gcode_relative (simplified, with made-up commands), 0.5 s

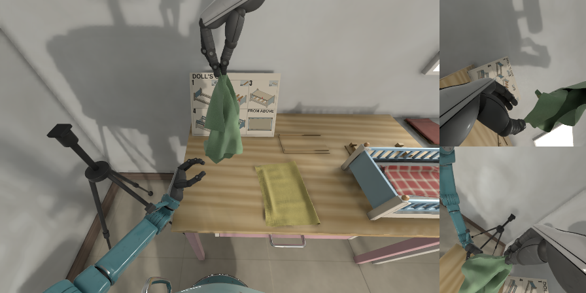R 477 -5 1262, 0 0 -100, 17 98 0, 0, tips 15 46 125, 23 55 127, 2 53 126. L 458 64 934, 18 -87 45, -98 -21 0, 32, tips 15 -23 125, 21 -70 125, 4 -71 125. Base. Head 0 49. Camera 127 0 1420, 66 0 -75, 0 -100 0

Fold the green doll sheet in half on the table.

T2 G91 G1 X6.2 Y-31.2 Z13.0 A-0.2 B-0.1 C0.1 S32.5
